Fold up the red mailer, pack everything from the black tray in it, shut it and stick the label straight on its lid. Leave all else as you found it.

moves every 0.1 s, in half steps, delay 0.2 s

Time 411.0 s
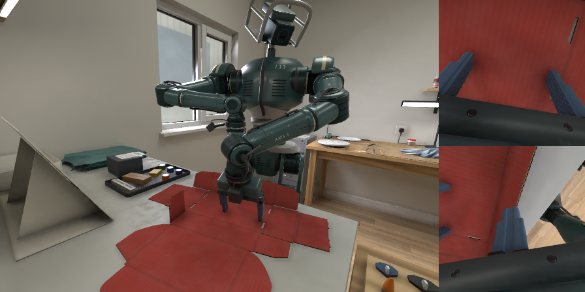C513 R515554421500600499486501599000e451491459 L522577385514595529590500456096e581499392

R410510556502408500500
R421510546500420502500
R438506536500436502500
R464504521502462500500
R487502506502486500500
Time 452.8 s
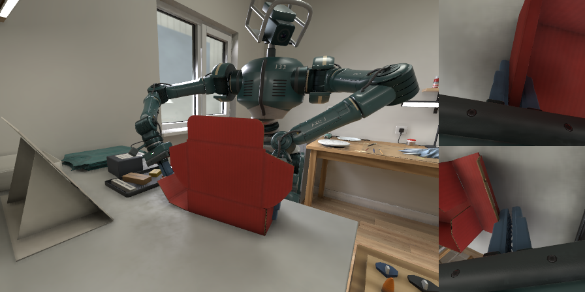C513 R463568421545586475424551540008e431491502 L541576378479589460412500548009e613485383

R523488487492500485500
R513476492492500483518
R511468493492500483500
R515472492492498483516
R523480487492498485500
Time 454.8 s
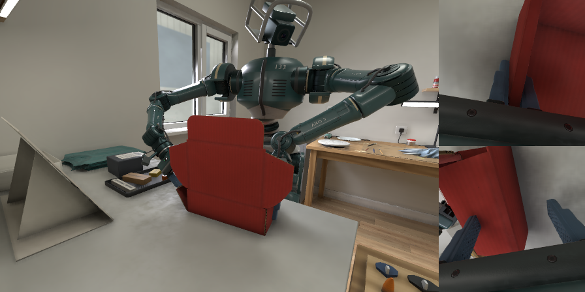C513 R481565411566567465441575531088e434499497 L541576378479589460412501547009e613485383

hold
hold
hold
hold
hold
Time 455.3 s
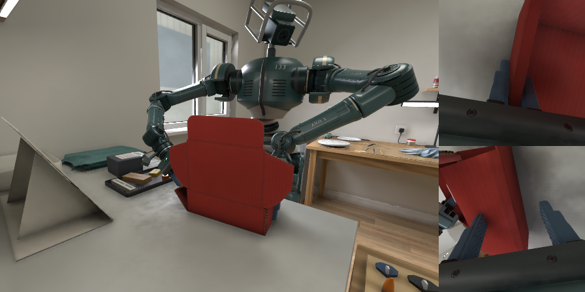C513 R481565411566566464441575531066e434500498 L541576378479589460412501547009e613485383

hold
hold
R517486490
R534472480502500502500e499482476
R547470472505500507500e499472462
R547480472508500517500
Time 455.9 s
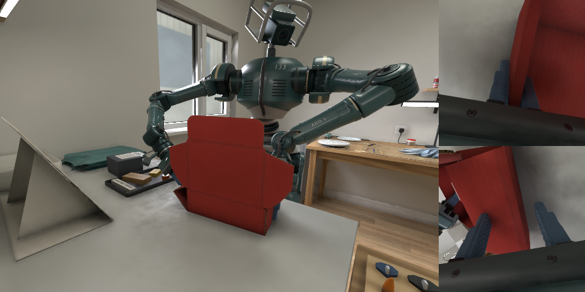C513 R483564410566566464441575531058e434499497 L541576378479589460412501547009e613485383

R540496479518498534500
R527510487527500551497
R515520490524502566500
R505526491517504574494
R497534492505506574500
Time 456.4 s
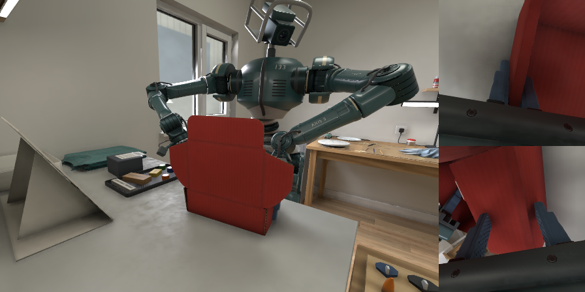C513 R493561405548584474426555539056e436489481 L541576378479589460412501547009e613485383

R493538493494508567494
R491538495484510550500
R491536495478508535496
R492534497477504523500
R494532497480500515486
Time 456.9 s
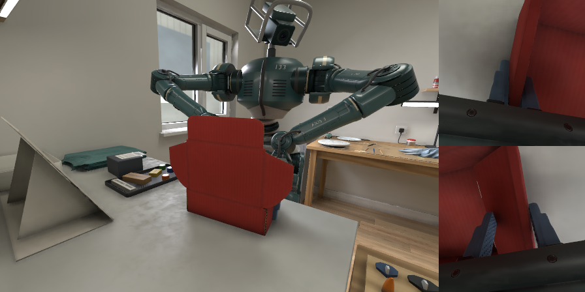C513 R493568403491596475411504546044e448480460 L541576378479589460412500547009e613485383

R492522501487500508500
R492514503494500501490
R492512503500500500490
R489512505502500500490
R489512505504500501490
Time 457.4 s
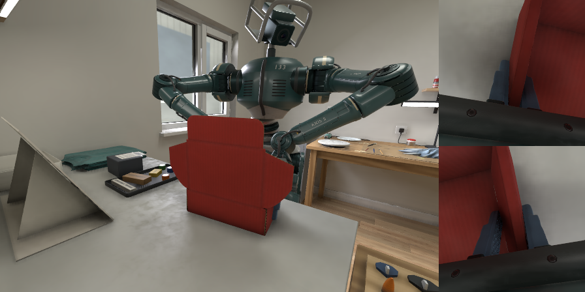C513 R491573403479589460412500547027e449485459 L541576378479589460412501547009e613485383

R489512505504500503490
R491512505504500503490
R492512503504500503491
hold
R496514500504500501495
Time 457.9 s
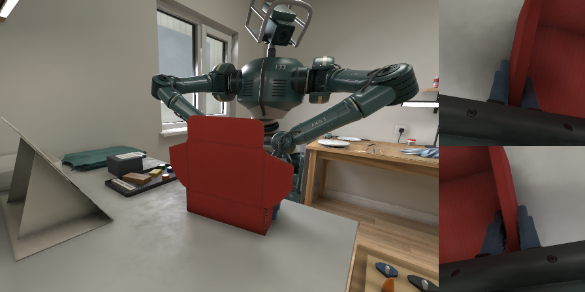C513 R490573404481589459412502547015e447485461 L541576378479589460412500547009e613485383

R496522500
R500534500
R500544500
R500546500
R500540500
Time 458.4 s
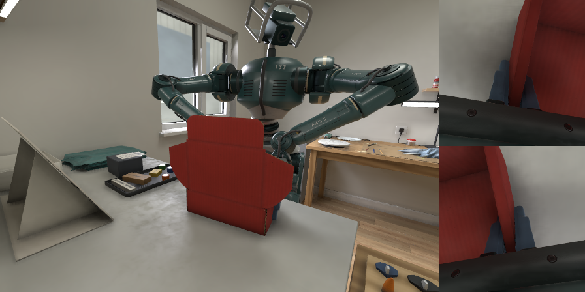C513 R489574404478589460412499547009e448485460 L541576378479589460412500547009e613485383

hold
R500524500
R500516500
R500514500
hold
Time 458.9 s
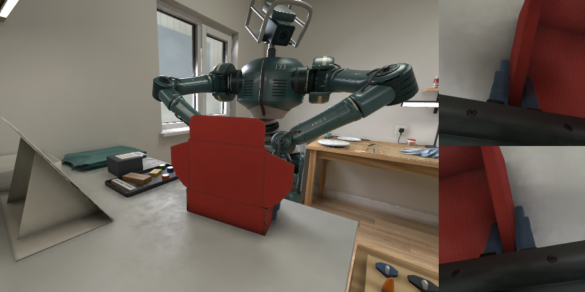C513 R489576404479590461412499547009e449486460 L541576378479589460412500547009e613485383

hold
R500504500500500500495 L499504504
R504496500500500500495 L502494504
R520490498500498498495 L519490506504498500500
R538488495500496498500 L539488507502496500500
R548490494498496500500 L549492508502494500500
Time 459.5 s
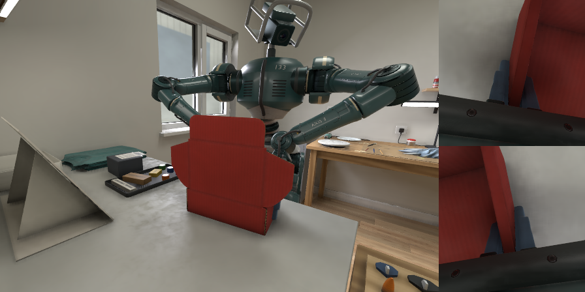C513 R489576405479590462412499547009e448486460 L541576378479590461412500547009e613485383

R546494496498496500500 L547494506
R530496496 L529498504502496500500
L511500505
hold
hold
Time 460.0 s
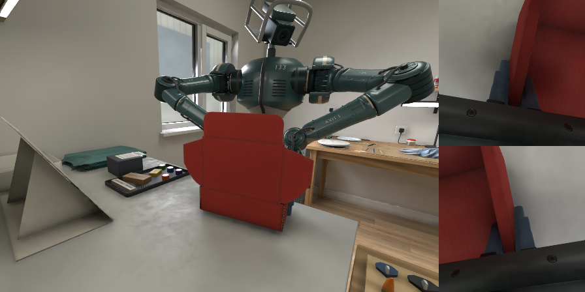C513 R499574404480590461410499544009e453487456 L551573379481590460410500544009e623483384

B500500499
B503503489
B507508472
L496502500502500500500 B512513455
B515516445
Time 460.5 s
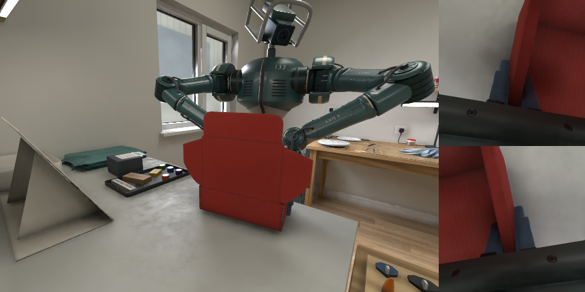C513 R497574404480590461411500545009e453487456 L549573379480590460411500546009e623483383

B515516444
L498500502 B513513452
B508509468
hold
hold
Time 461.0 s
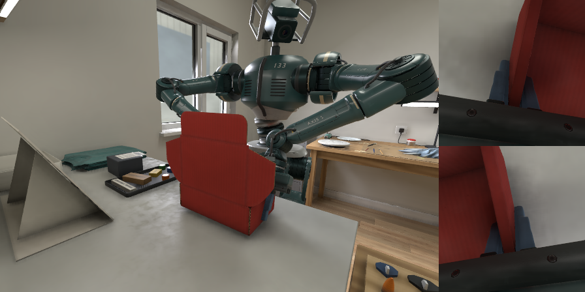C513 R485574408473590466421500561009e450487467 L531574373473590465421500561009e604483365

hold
hold
hold
R500508500500500500500 L500508500500500500500
R500516500 L500516500
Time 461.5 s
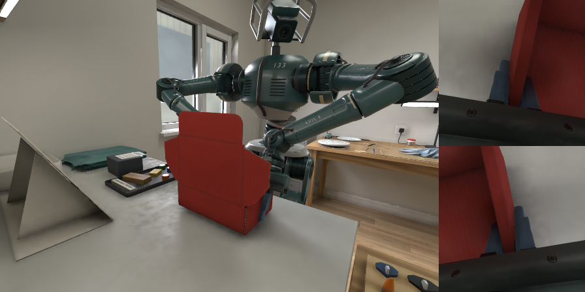C513 R484574408473590466421500562009e450487469 L530574373473590465421500562009e602483363

R500520500 L500522500
R500518500500500500515 L500520500500500500515
R502514502
hold
R498514502 L502512500
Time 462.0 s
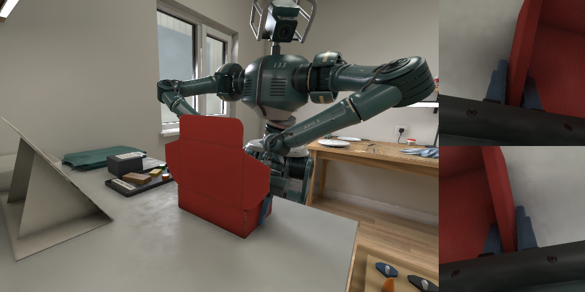C513 R484576408473590466421500562017e451488468 L530576373472590465421500562019e602485363

hold
hold
R498506502 L502504500
R501468506 L504472503
R503424512 L509430507e520458496
R500380518498502502500 L511392509e528438497
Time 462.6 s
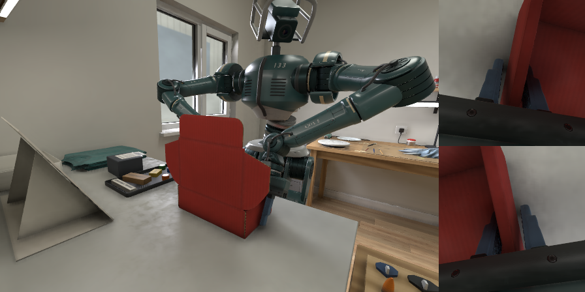C513 R484576408474591466421500561024e451488469 L530576373473590466421500562024e602485363

R488372532500510498510 L515384506498504502500
R451412561502536488500 L524400485499528508500
R416462587507560479515 L536422465500552514500
R403492583509564477500 L539442459498558518500
R409502562507556479500 L534454462498554516500
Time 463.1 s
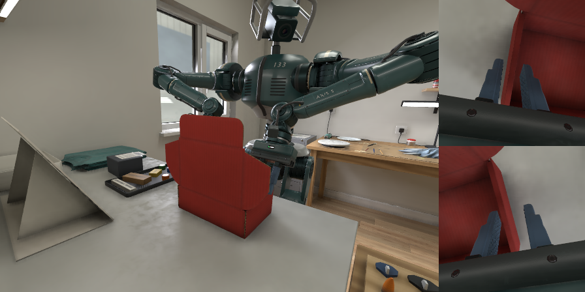C513 R481552416473591469428503570034e444473478 L534553374468589467426498568024e614472363

R411510549506552481509 L530460462498550514500e594484543
R414510541506548483500 L528462462498546514500e576494541
R417510532504542485500e495498553 L526464465498542514500e563512536
R421508526504540485500 L526468467498542512500e550526530
R419510526504542485508 L526468465498544512500e537528524
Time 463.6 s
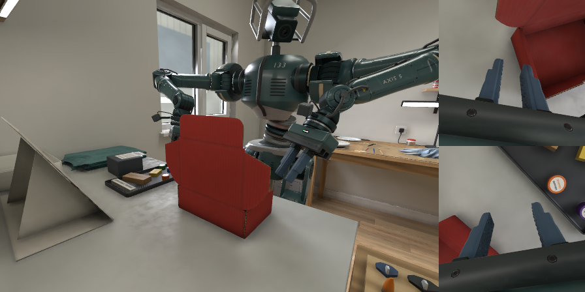C513 R458552433480597487473507596051e437474503 L543540364445583488466491594024e644467374

R411512529506546483500 L520464463498548512500e520520512
R401514530506550481500 L511460462498552514500e500516496
R403512528504548481505 L495458462498558516500e471510477
R415512527504542485500 L471456461499568520500
R438508520505532489500 L449454464497570523500
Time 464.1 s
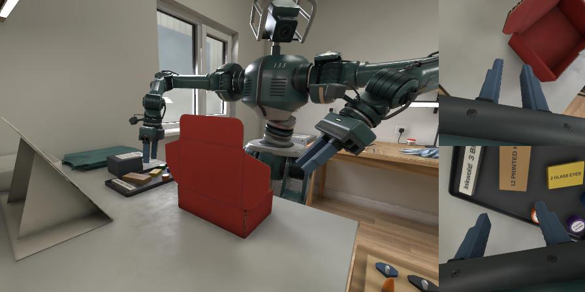C513 R435554440492600497514504599059e437474512 L549530354435575512508491599024e652473379

R469504510 L442458469499564520500
R492500501500504500500 L453470480498546514500
R500500500 L477486491499522506500
L496498497
hold
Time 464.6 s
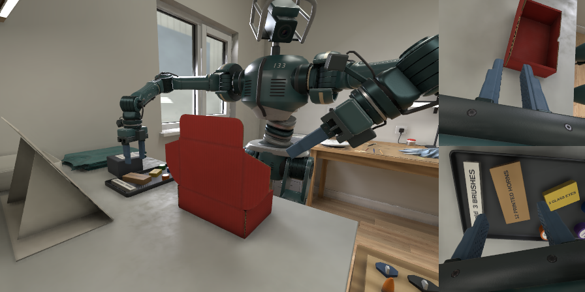C513 R422556444500600500536500593064e437476513 L538520346440564547560497580024e630474367

hold
hold
hold
L502500502
hold
hold
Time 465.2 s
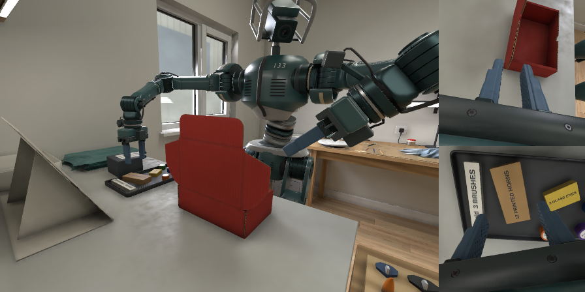C513 R422556445500600500536500593064e437476513 L537519345441564548561498579024e628474366

hold
R500536500
R500570502
R500580504
R500566500
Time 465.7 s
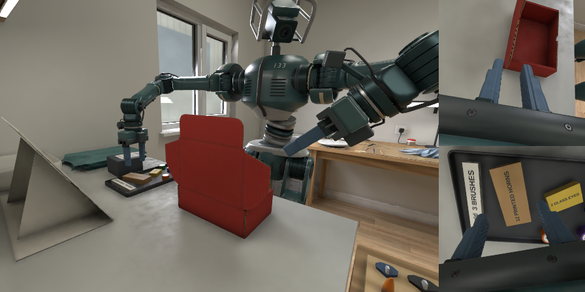C513 R422561445500600500536500593064e437477513 L538519346441564548561498579024e629474366

R502554500
R502544500
R500526500
L500500502
hold
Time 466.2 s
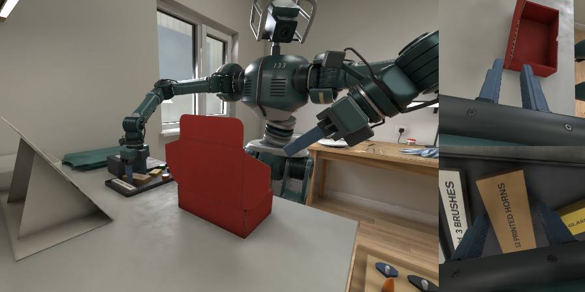C513 R422576445500600500536500593064e437484508 L538519345441564548561498579024e629474366

R500500500500500498479
R500500500
R500500500500500500500
hold
hold
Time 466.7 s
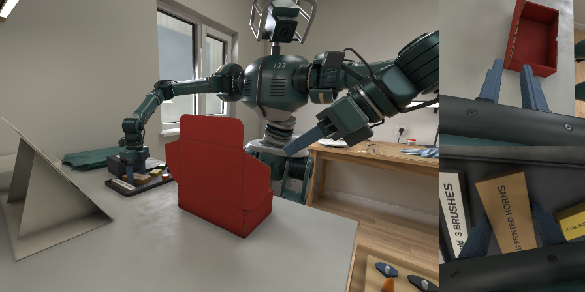C513 R422576445500600500536500593048e437485508 L538519346441564548561498579024e629474366

hold
R500496500500500500495
R500480500
R500456500
R500430500e496464515
R498418500
R500444500
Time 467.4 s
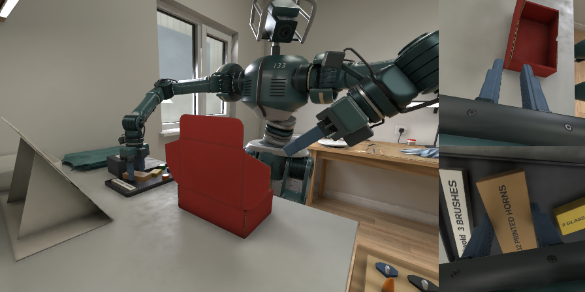C513 R422572445500600500536500593047e437483509 L538519346441564548561498579024e629474366

R500478500
hold
hold
R537466489500482500500
R576438476500464500500
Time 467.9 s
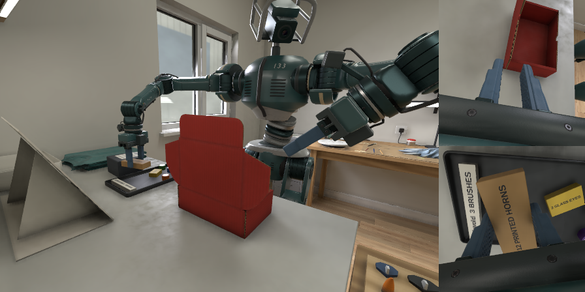C513 R422561445500600500536500593047e437478512 L537519346441564548561498579024e629474366

R608446464500454502500
R628476456500452500500
R639494448502452500500e504490431
R638500444502452498500
R633500435500452498500
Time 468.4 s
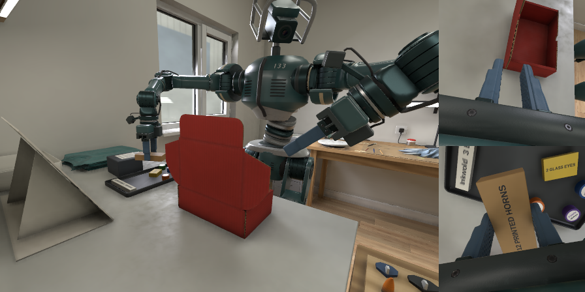C513 R442551438499600500507500600047e437474509 L538519346441564548561498579024e629474367

R628500428500452498500
R623498418498454500500
R620500412498454500500e551504379
R618500411500452498500e564504381
R616500411500452498500
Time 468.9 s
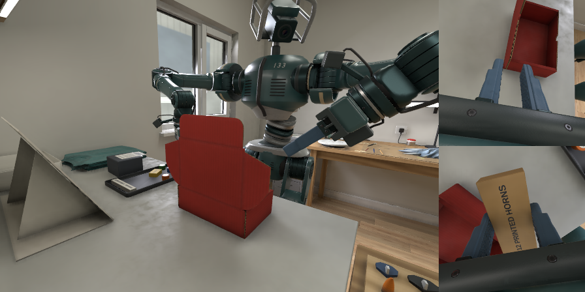C513 R476551420500600500464500593047e442474482 L537520346441565548561498579024e629474366

R618500411498452500500
R614502409498456500500
R599514401498464500500
R578536400500476498500
R546570432498488498500
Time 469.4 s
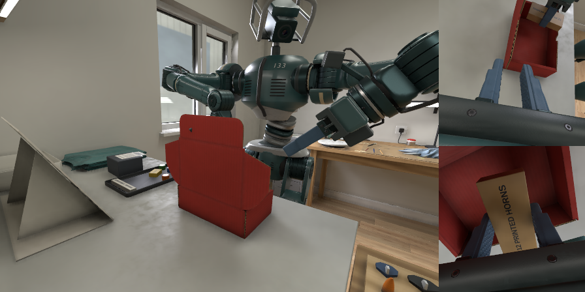C513 R507552396500600501429499570047e463477453 L538519346441565548561498579024e629474366

R516594470
R497584492
R494562499
R496546499
R498538500500500500510
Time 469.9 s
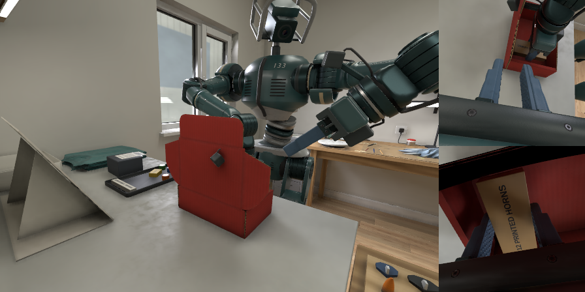C513 R518569382501600500421500561047e482490442 L537519346441565548561498579024e629474366

R498522500500500502508
R498508500
hold
R498492500
R498458500
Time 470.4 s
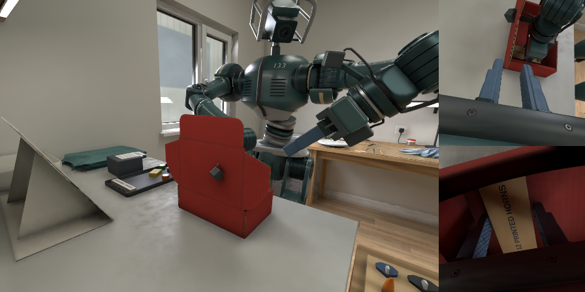C513 R518577381500600500421500561055e484494442 L538519346441564548561498579024e629474366

R498418502
R489392509500506500500
R476390521502518500500
R443426547502548500500
R413470575502576500500
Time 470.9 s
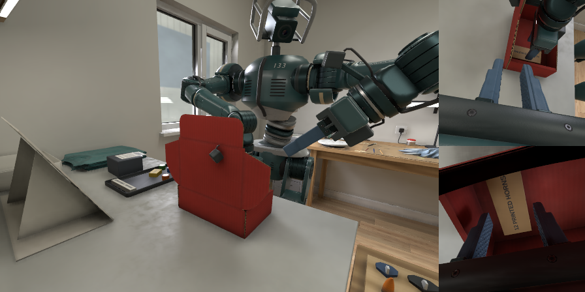C513 R517562382500600500422500563055e479486443 L538519346441564548561498579024e629474366

R395494594500592498500
R391498598500596498500e401476597
R389500598502596500500
R389500598502596500500
R390502600502596500500
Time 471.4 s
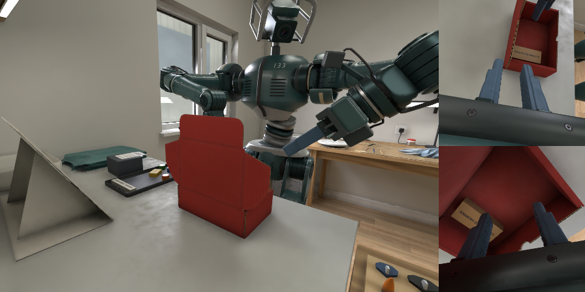C513 R496552401500600499475501597055e455476461 L537519346441564548561498579024e629474366

R392502600502594500500 L500500500
R394506600502594500500
R396508602502594500497
R400512605502594500500e483498625
R402514607500594500500
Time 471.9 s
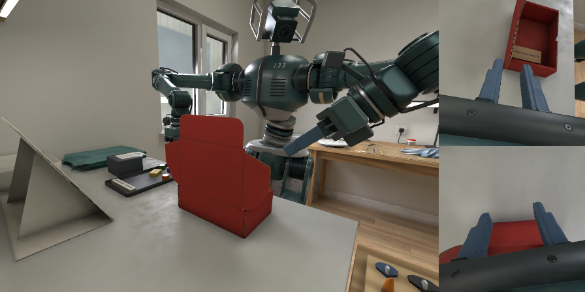C513 R468552427500600500557500582055e439474492 L538519346441564548561498579024e629474366

R404514605500594500500
R408514602502590500500
R424512584502574500500
R443508561502552502500
R469504530500528502500
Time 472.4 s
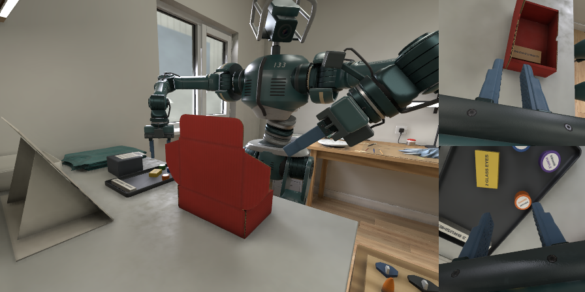C513 R443555455501600500599499511052e438475525 L538519346441564548561498579024e629474366

R489502509
hold
hold
R502534500502500500500
R504568498
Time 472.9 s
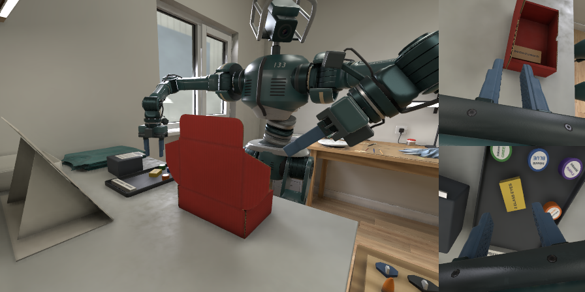C513 R435556463500600500599500486052e440476533 L538520346441564548561498579024e629474366

R504580500e492514471
R502568500
R502552500498502500500
R502542500
R500526500
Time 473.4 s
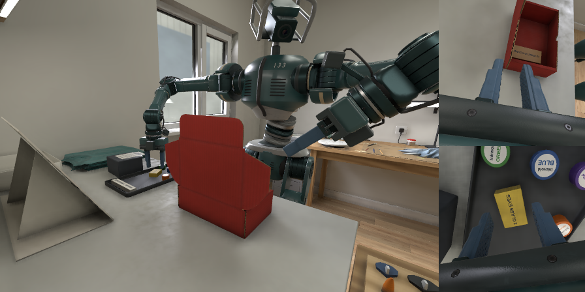C513 R435571463500600501599500486052e439479528 L538520346441565548561498579024e629474366

hold
hold
R500498500500500500479
hold
R500500500
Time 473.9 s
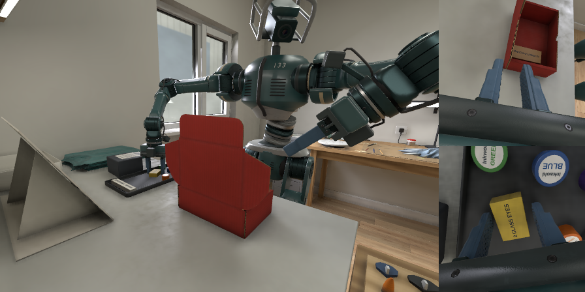C513 R436576463500600500599500485052e438481526 L538519346441564548561498579024e629474366

hold
R500498500
R500480500
R500456500
R500430500
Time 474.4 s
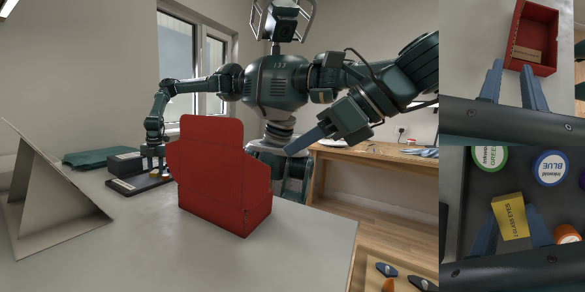C513 R436576463500600500599500485035e438481526 L538519346441564548561498579024e629474366

R500420500
R498444500
hold
R500498500
hold
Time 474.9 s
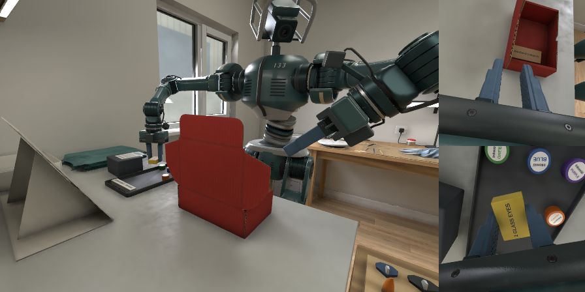C513 R436561463500600500599500485035e439477532 L538519346441564548561498579024e629474366

R504496498500492500500
R525470489500460500500
R547446474500426500500
R559450452500408500500e491480461 Le500502500
R562472434502404500500e485480431
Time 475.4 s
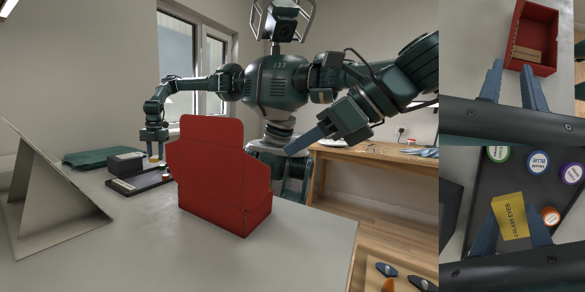C513 R437559462500600500600500496035e439476531 L538519346441565548561498579024e629474366

R563490420502404500500
R562498416500404500500
R564500413498404498500
R566500417498404498500
R570500419500402500500e512496400
